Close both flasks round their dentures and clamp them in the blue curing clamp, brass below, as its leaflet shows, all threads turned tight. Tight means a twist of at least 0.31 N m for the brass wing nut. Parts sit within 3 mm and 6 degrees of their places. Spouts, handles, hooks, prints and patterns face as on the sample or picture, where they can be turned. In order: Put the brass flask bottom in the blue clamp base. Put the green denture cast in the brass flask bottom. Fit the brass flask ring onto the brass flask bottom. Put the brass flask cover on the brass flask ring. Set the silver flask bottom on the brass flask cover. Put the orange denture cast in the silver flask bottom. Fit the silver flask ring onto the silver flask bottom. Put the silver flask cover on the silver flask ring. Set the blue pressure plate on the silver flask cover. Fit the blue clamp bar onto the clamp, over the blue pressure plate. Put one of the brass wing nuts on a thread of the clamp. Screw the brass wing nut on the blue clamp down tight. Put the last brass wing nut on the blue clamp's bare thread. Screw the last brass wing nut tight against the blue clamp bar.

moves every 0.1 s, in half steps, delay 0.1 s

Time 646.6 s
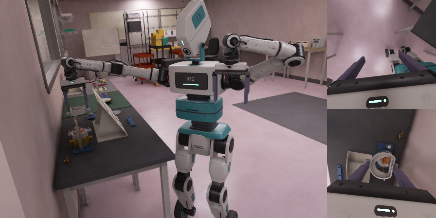C519 R368600572501600500407501463088e421551623 L571582510500600500415500552128e643536519

R484586503500498503500
R496578501500498500500
R499558498
R502536499
R502518499
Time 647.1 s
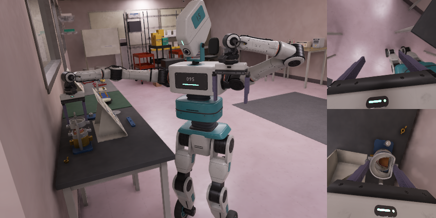C519 R364619573500600500408500461088e419559624 L571582510500600500415500552128e643536519

R500506500
hold
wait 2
R503502500
R502504499
R500506500
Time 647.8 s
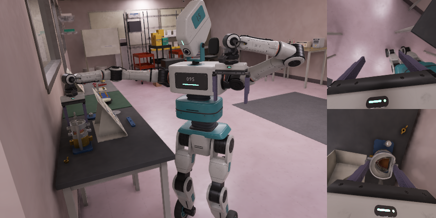C519 R364621573500600500408500461088e418560625 L571582510500600500415500552128e643536519

R500508500
R501508502
R503508500
R502508499
R500508500
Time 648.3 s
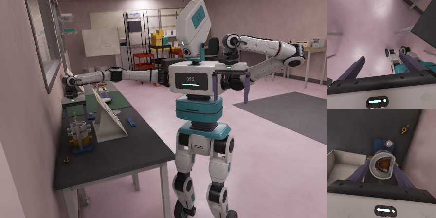C519 R364624573500600500408500461088e418561625 L571582510500600500415500552128e643536519

R500506500
R500506500
R500508500
R500508500
R500508500
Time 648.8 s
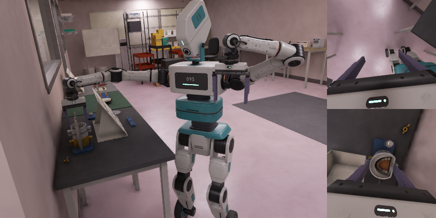C519 R364627573500600500408500461088e418562625 L571582510500600500415500552128e643536519

R501506502
R501502502
hold
R500502500
hold
R500498500500500500500
hold
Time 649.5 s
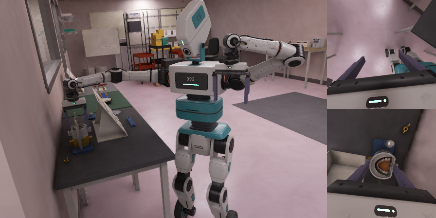C519 R364628573500600500408500461088e418563626 L571582510500600500415500552128e643536519

hold
hold
R500500500500500500511
hold
hold
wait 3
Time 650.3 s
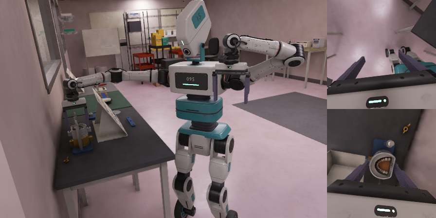C519 R364628573500600500408500461099e418563626 L571582510500600500415500552128e643536519

hold
R500488500
R501474502
R501450502
R500426500500500500486
R501410502
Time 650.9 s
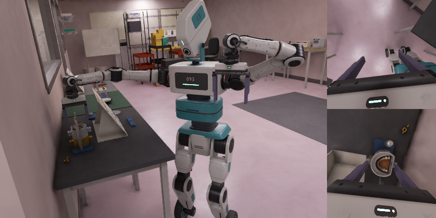C519 R364622573500600500408500461099e418561626 L571582510500600500415500552128e643536519

R501404504502496499465
R501404513502492499500
R504408523500490500474
R505422546501490502500
R505438570501490502500
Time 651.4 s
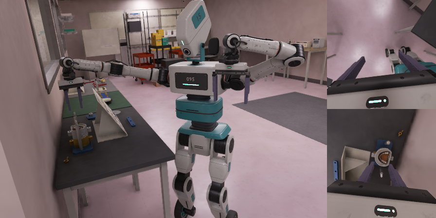C519 R365596576500600499410500456050e421550621 L571583510500600500415500552128e643536519

R508458586500490500500
R509472593502490499500
R510482597502490499500
R510488597502492499500e510502584
R508494591502494499500e516492576
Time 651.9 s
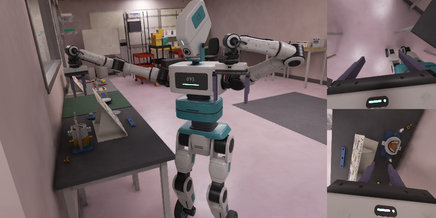C519 R367584599499600500415499448050e421549641 L571582510500600500415500552128e643536519

R508496580e518492564
R507498557e514498544
R503498534e510496523
R502500517
hold
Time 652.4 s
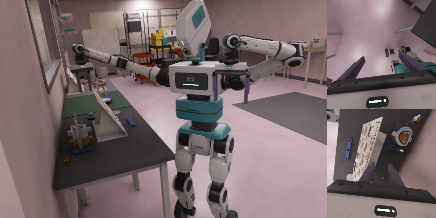C519 R369583618500600500416500446050e425548657 L571583510500600500415500552128e643536519

hold
hold
B500500498
B498500488
B495500473
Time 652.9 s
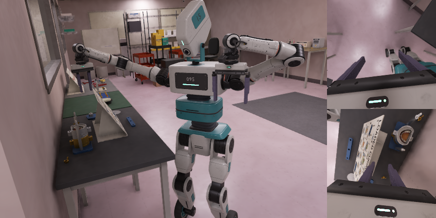C519 R369583620500600501416500446050e425548658 L571583510500600500415500553128e643536519

R500500503 B491500458
R500500506 B489501446
L499500501 B488501437
R501500501 B487501433
B487501432
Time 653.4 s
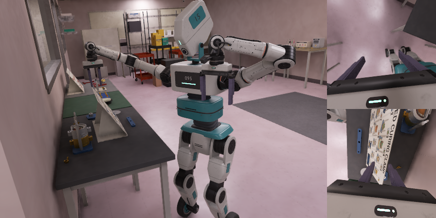C519 R377583660500600500407500463050e437548683 L554583513500600500427500568128e628536508

B488501436
R500498500 B489500443
B491500454
R499500497 B494500467
R500500496500500500500 B497500483
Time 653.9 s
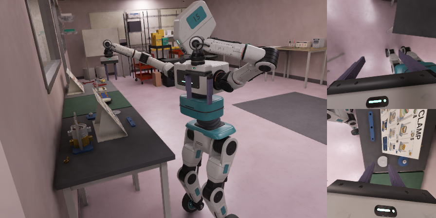C519 R395583702500600500401500484050e460548713 L536582520500600500443500582128e606536499

L501500498
R497500497
hold
L500500500
hold
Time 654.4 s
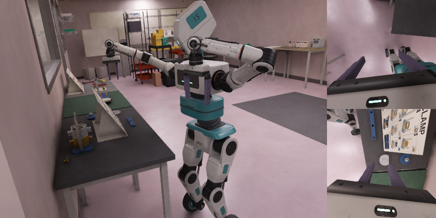C519 R397583704500600500401500486050e464548716 L534582521500600500444500583128e603536498

hold
hold
R497514503
R495532506500498500500
R491554511500494500500e497536512
R487572514500492500500e496548514
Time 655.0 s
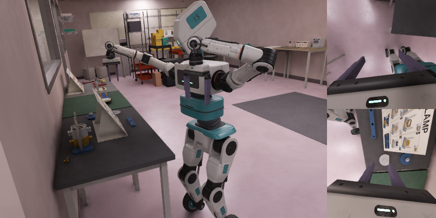C519 R396588705500600500401500485050e464550717 L534582521500600500445500583128e603536498

R484586517500492500500
R483590519500490500500
R484592517500490500500
R484592517499490502500
R483592519499490502500
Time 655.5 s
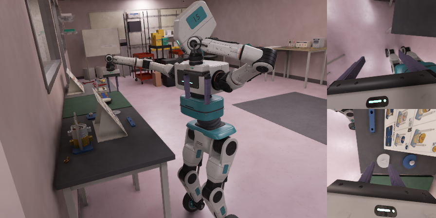C519 R391613710500600500403501476050e464561720 L534582521500600500445500583128e603536498

R485592519500490500500
R484590517500490500500
R484588517499492502500
R486584518e488520492
R487574514e485518489
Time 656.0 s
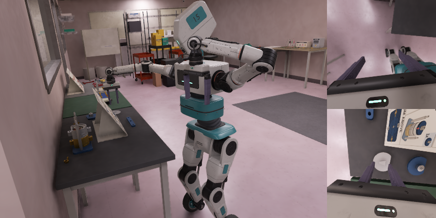C519 R387638715500600500405501468050e462566719 L534583521500600500445500583128e603536498

R490552509e485512489
R494530504
R499512502
hold
hold
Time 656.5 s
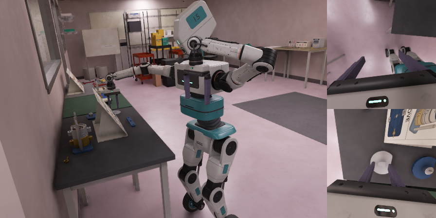C519 R385648717500600500405500468050e460569717 L534583521500600500445500583128e603536498

hold
hold
hold
R498500499
R498502499
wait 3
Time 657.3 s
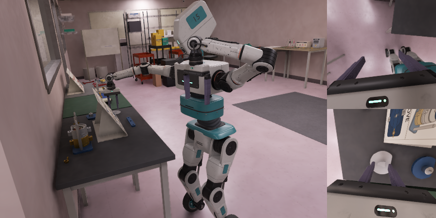C519 R385649717500600500405500468050e459569717 L534582521500600500445500583128e603536498

R500512500500498500500
R500524500
R500528500500498500500
R500526500
R500514500
